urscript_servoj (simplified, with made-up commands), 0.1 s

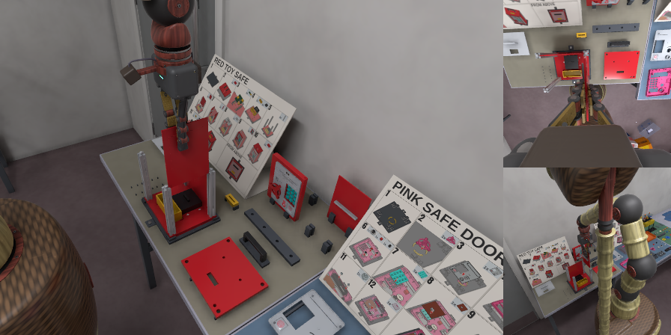R joints 2 -14 33 107 0 53 -2, 451 -12 1089, 1 0 -100, 0 -100 0, 2. Torso joints 233. Base. Camera 207 -564 1514, 48 60 -63, 81 -58 7
servoj([0.0312, -0.2416, 0.5745, 1.8715, 0.0027, 0.9279, -0.0340])
rq_move(250)
set_torso([0.233])
set_base([0.000, 0.000, 0.0000])

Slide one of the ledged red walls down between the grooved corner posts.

servoj([0.0313, -0.2344, 0.5843, 1.8740, 0.0027, 0.9098, -0.0342])
rq_move(255)
set_base([0.000, 0.000, 0.0001])
